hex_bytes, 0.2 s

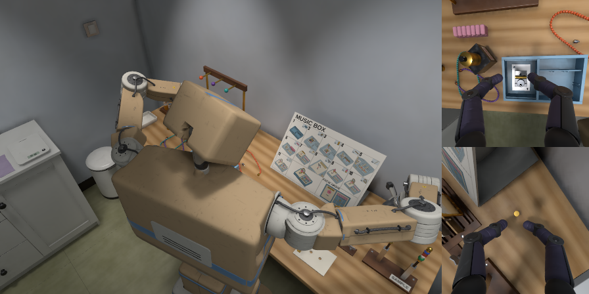R 599 996 647, -3 94 34, 100 0 9, 27, tips 0 -22 146, 0 22 146. L -118 916 1059, 14 95 29, 71 11 -69, 44, tips 0 30 146, 0 -30 146. Base. Camera 1069, -3 69 73, 100 4 0

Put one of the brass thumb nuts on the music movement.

80980382B800800800C86800800800800800800800800800800800800A7A800800800800800800800800800
